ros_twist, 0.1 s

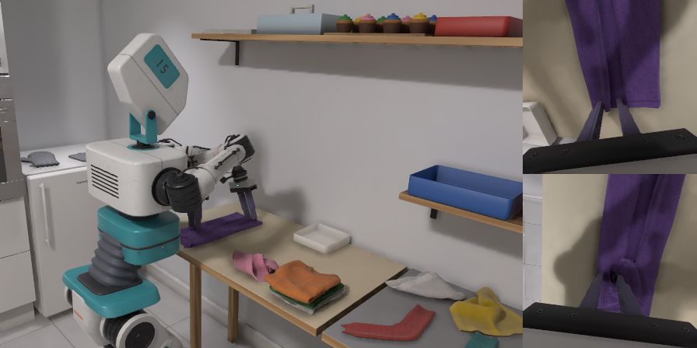R 360 116 813, 0 -2 -100, -1 -100 2, 32. L 612 47 806, 12 -29 -95, 5 96 -29, 32. Base. Camera -647 -1195 1514, 70 66 -28, 69 -72 4

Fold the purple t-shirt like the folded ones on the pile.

right_twist: {linear: {x: 0.003, y: 0.062, z: 0.001}, angular: {x: 0.32, y: 0.00, z: 0.00}}
right_gripper: {position: 0.032}
left_twist: {linear: {x: 0.001, y: 0.053, z: 0.002}, angular: {x: 0.22, y: 0.02, z: 0.04}}
left_gripper: {position: 0.032}
cmd_vel: {linear: {x: 0.000, y: 0.000}, angular: {z: 0.00}}
